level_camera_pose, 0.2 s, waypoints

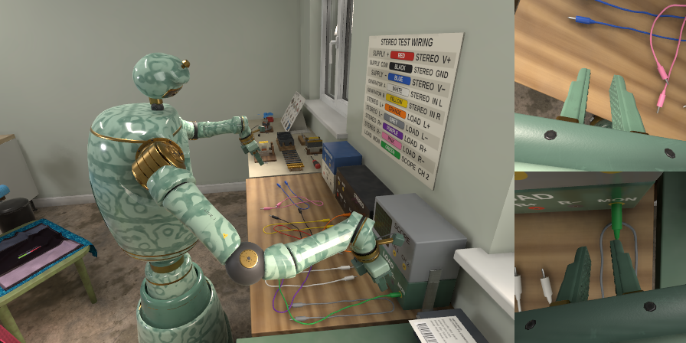R 298 639 631, 38 92 8, 23 -1 -97, 23. L -21 532 1316, 38 91 12, 27 2 -96, 23. Base. Camera 707, -3 41 91, 100 7 0
R575660408538592508523499403023 L495633579538591512527502404023 B500500500

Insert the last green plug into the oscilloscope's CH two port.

R563659415535592515539500408023
